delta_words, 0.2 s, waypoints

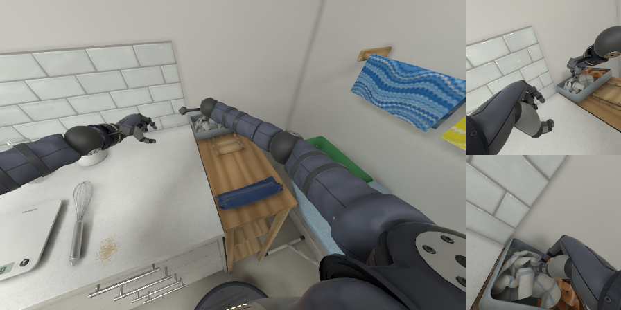R -126 445 700, -7 93 37, -15 -38 91, 0, tips 15 41 126, 17 54 126, 6 45 63, -10 43 56, -22 42 51. L -296 378 480, 31 85 43, 7 43 -90, 25, tips 15 -19 124, 15 -75 125, 7 -43 74, -10 -41 66, -21 -39 59. Base. Head -20 46. Camera 1442, 0 72 70, 100 0 0

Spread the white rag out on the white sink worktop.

R left 2 up 32 near 7 tipaway 0t503528488i505472487m500500501r500500500l501499501 L right 0 close 1t500500500m500500500r500500500l500500499 B500500500
